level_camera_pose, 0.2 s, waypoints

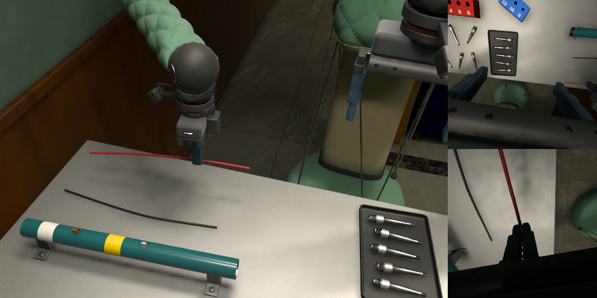R -50 571 638, 0 100 0, 19 0 98, 4. L 230 322 433, 0 100 0, -93 0 37, 110. Camera 1515, 0 65 76, 100 -1 0
R487643409500600500519500598004 L558580358500600500407500537110

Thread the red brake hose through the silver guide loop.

R479637403499600500520500598000 L558581358500600500407500537110
